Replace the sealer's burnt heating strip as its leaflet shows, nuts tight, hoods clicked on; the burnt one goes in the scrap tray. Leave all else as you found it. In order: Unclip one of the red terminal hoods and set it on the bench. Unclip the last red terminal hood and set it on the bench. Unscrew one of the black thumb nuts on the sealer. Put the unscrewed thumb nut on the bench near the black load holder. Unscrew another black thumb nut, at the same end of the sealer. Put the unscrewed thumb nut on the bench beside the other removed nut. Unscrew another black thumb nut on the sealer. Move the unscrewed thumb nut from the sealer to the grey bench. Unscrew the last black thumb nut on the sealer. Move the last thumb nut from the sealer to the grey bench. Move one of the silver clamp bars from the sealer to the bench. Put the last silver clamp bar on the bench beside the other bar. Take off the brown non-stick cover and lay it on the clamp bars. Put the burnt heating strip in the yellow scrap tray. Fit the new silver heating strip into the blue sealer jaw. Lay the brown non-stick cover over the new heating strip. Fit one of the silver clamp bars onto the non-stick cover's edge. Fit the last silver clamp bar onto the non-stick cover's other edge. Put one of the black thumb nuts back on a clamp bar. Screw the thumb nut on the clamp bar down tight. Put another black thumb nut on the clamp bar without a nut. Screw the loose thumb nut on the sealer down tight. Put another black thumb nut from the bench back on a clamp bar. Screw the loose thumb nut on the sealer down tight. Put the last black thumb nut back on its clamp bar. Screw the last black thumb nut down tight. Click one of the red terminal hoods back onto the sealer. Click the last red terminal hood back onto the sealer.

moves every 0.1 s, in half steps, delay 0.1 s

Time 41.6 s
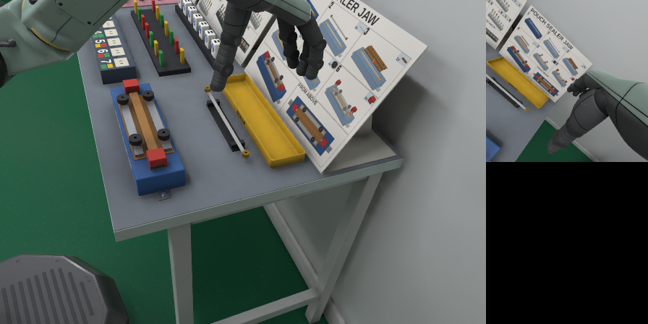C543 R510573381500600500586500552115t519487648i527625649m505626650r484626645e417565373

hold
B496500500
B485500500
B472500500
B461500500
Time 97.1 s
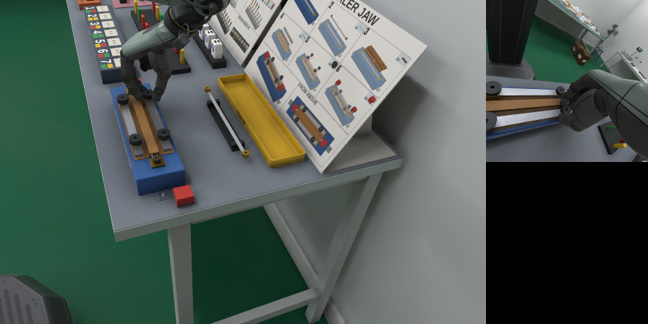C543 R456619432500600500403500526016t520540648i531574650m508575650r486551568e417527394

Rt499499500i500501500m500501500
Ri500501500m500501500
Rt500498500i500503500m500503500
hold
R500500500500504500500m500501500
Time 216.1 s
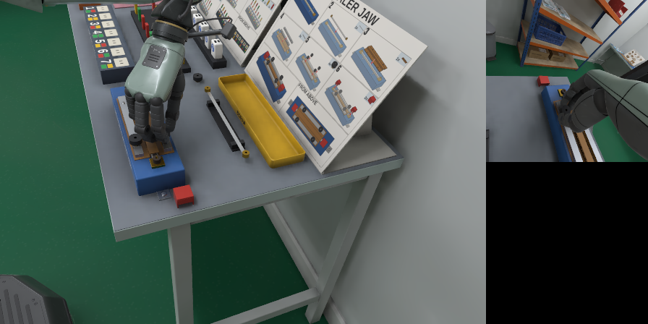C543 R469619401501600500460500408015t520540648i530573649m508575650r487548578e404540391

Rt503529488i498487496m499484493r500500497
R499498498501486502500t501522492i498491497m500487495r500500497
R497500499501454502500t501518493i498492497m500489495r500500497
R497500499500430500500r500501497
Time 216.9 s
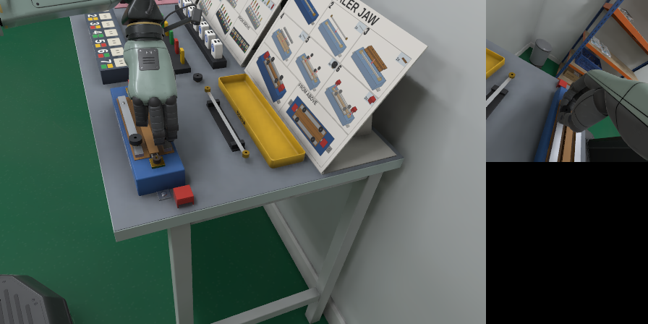C543 R469619401499600500528500404014t521541648i530573649m508575649r487550570e386552385

R498500497502418499500t501527489r499501498
R498500497500420500500t500526490i498488496r499502499
R498500497501424497500t500525490i498489496m500486494
R498500497501430497500t499522492i498491497m500487495
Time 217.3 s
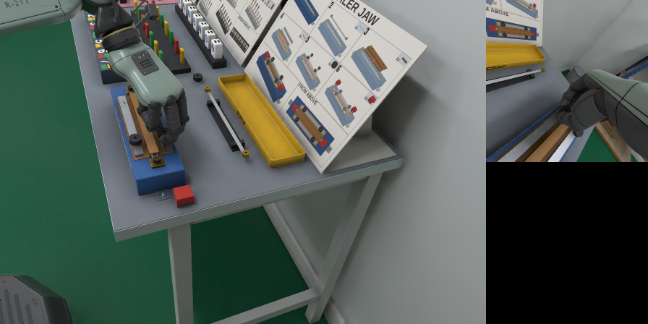C543 R468619401499600500579501438013t521541648i531572649m507574650r486552567e370560374

R499500496502434499500t499520493i498492498m500489496
R499500496502438499500t499519494i498493498
R499500496502442499500t499517494m500490496
R499500496502444499500t498516495i499494498m500491496
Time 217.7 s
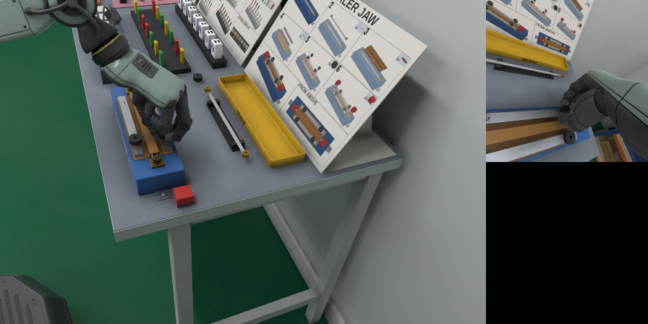C543 R468619401500600500599500484014t521540648i531573649m508575650r486552567e360562366

R499500496502448499500t498514495
R499500496502450499500t498513496i499495499m499492497
R501500497500450500500
R502500496500450500500t498514495i499494498m499490496
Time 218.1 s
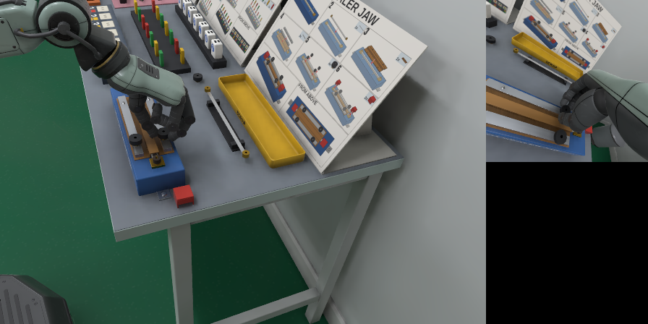C543 R468619400500600500597500524015t520540648i531573649m508575650r486552567e357563363

R502502496500450500500
R502502496502448499500
R502500496503446501500t498516495i499494498
R502500496501442502500t499519493i499492497m500489495
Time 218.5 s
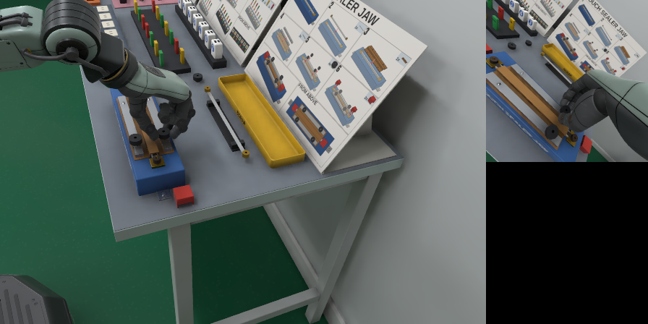C543 R468619400501600500580500560014t520540648i531573649m508575650r486552567e361562363

R504500495500438500500t499521493i498491497m500488495
R504500495500434500500
R504500495501430502500
R505500497499424503500
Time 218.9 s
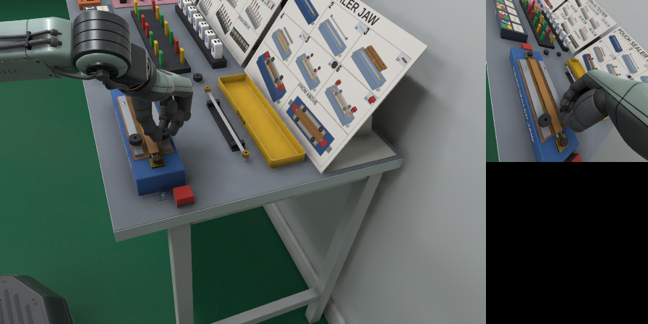C543 R468619400501600500542500591014t520541648i530573649m508575650r486552567e372560362

R505500497499420503500t499519493
R505500497501418502500i499492497
R505500497500418500500t499518494i499492498
R504500499498418501500m500489495
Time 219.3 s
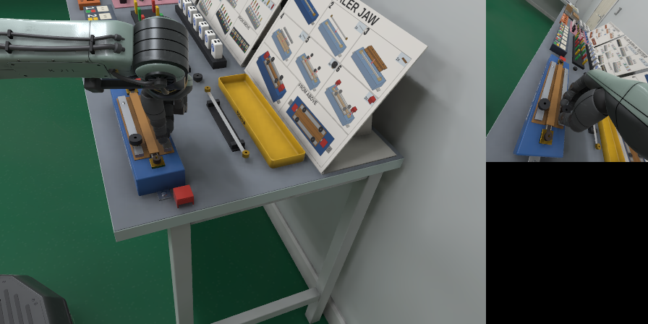C543 R468619400501600500481500598014t519541648i530573649m508575650r486552567e391553363

R504500499499418503500t499517494
R504500499499420503500i499493498
R504500499498424501500t499516495i499494498m499489496
R503500501498436501500t500510498i499496499m499493498
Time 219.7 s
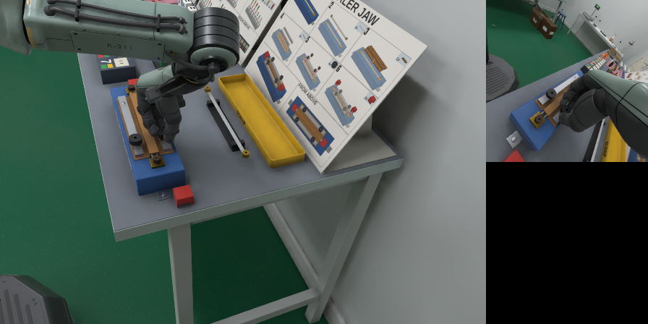C543 R469619400500600501428500569014t519541648i531572649m509576650r486552567e411540369

R503500501498464501500t500501500i500499500m500498500
R503500501500486500500t501500500i500501500m501500500
Rt500499500m501501500
Ri500501499
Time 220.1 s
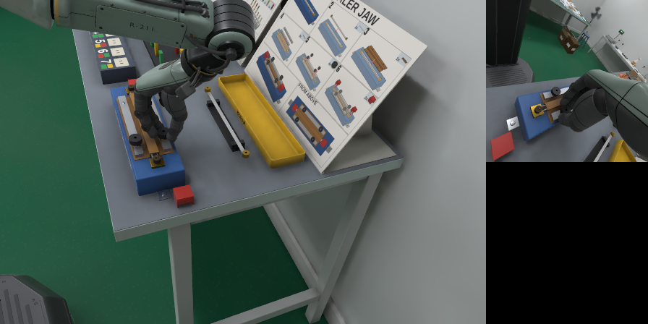C543 R469619400500600501413500549017t520539648i531574650m509577651r486552567e419532374

Rt499499500i500501500m500501500
Rt499497499i500502500m500502499
Ri499502500m500502499
R499500498500510500500i499502500m500502499
R499498498500538500500i500501500m500501500
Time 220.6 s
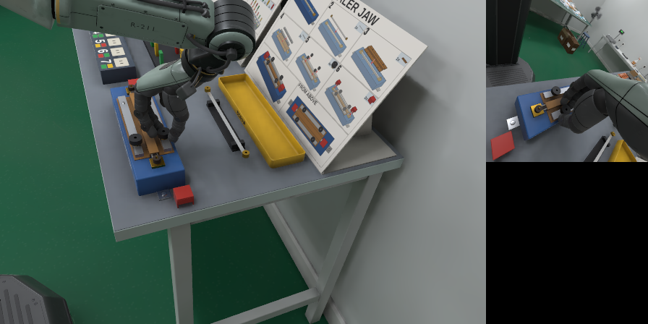C543 R469619400500600500413500550022t519537648i531576649m509579650r486552567e419532374

R497498499500560500500m499500500r500499501
R497498499500572500500t500500501r500498504
R497500499500580500500m500499500
R497502499500584500500
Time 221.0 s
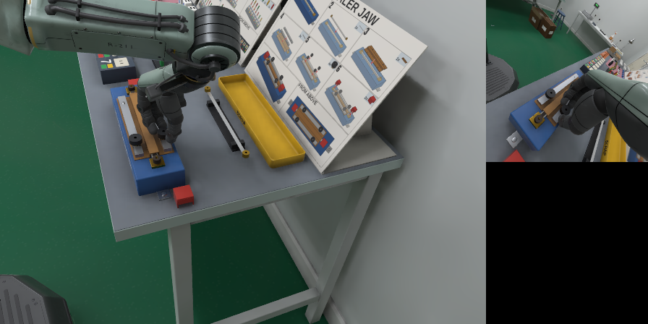C543 R469618400500600500440500580024t519536647i531577649m508580650r486551569e408542368

R497502499502584499500
R498500501502584499500t501499500i500501500r501499504
R498500501501582497500r501499506
R498500501501580497500t501498500m499500500r500499506
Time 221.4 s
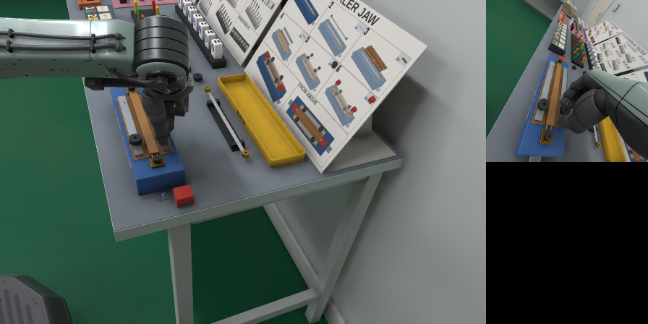C543 R468618400499600500500500600023t519536648i531577649m509579650r486550572e389554363

R498500501502576499500t500499500
R498500501500572500500r500499502
R498500501499568498500r500500502
R498500501501562497500
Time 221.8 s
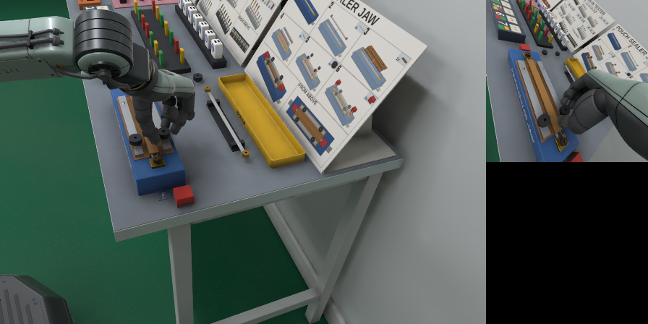C543 R468618400499600500556501583025t520534648i531578649m508579650r486549578e371561362

R498500501501558497500r500500501
R499500503499554498500
R501500502499552498500
R501500502499552498500
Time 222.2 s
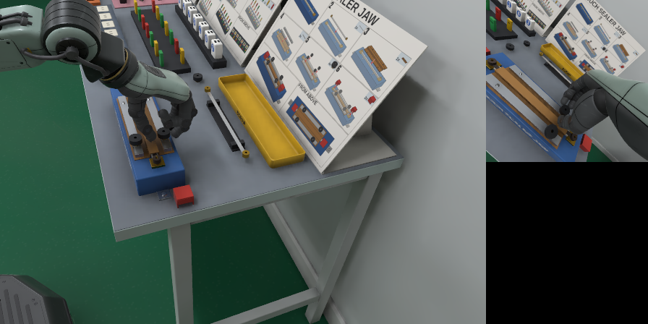C543 R468618400499600501587500550025t519534648i531578649m508579650r486548580e360563363

R499500503499550498500
R498502501499548498500
R500500500500550500500
R501500502498552501500
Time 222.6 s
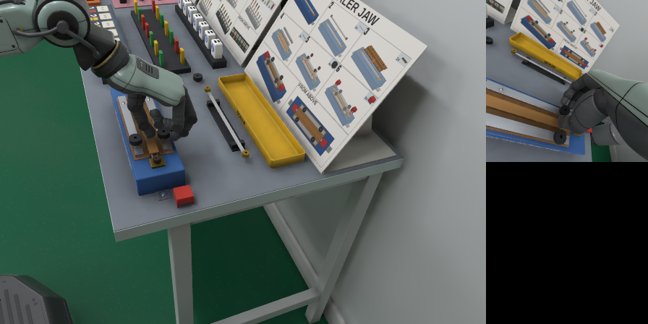C543 R468618400500600501599500513025t519534648i531578649m508579650r486548580e357563363

R501500504498554501500
R499502503500558500500
R501500502500560500500
R501500502498564501500
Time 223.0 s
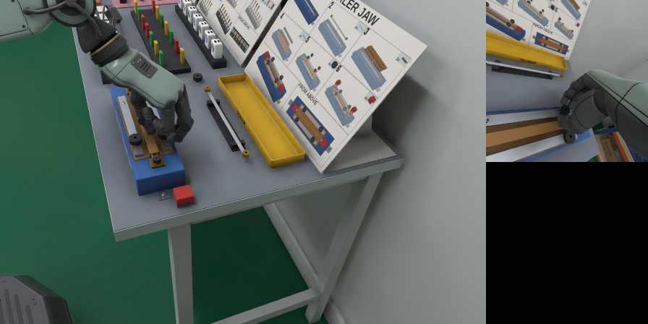C543 R468618400500600501596500470025t519534648i531578649m508579650r486548580e360562367

R501500502498570501500
R502500503498576501500
R502500503499578503500
R502500503499580503500
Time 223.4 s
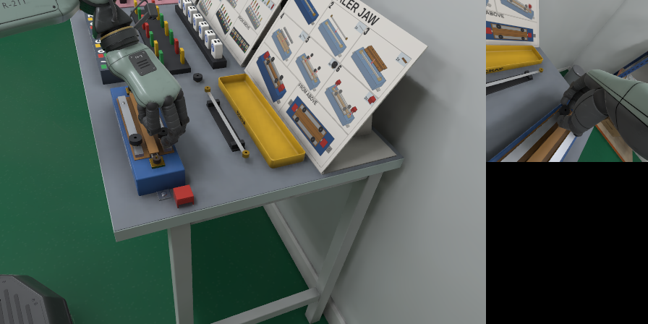C543 R468618401501600501567500425025t519534648i531578649m508579650r486548580e371559375

R501500502499580503500
R503498501499580503500
R502500499499580503500m500499500
R502500499501578504500t500504500i500497500m500496500
